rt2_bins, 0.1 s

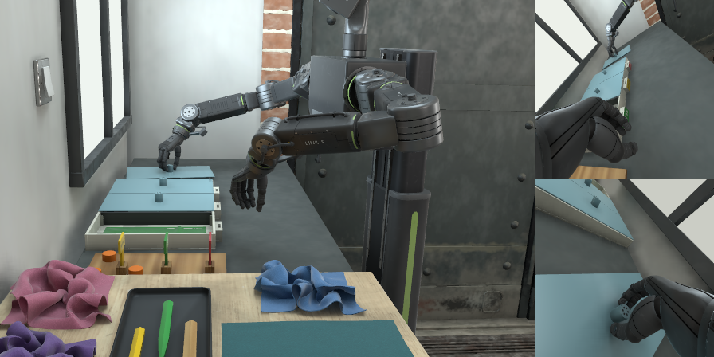R 491 -528 26, 5 -1 -100, 85 53 3, 27, tips 13 20 105, 20 60 105, 5 59 105, -9 34 55, -18 33 49. L 376 232 112, -8 -3 -100, -32 95 0, 18, tips 13 -24 104, 17 -55 105, 4 -55 105, -11 -55 102, -23 -56 92. Base. Camera 695 1467 501, -26 -93 -25, -96 26 3

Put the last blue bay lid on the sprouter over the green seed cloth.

0 128 129 128 129 130 130 222 128 128 128 128 128 128 128 128 128 128 128 128 128 128 128 128 128 128 128 128 128 197 128 128 128 128 128 128 128 128 128 128 128 128 128 128 128 128 128 128
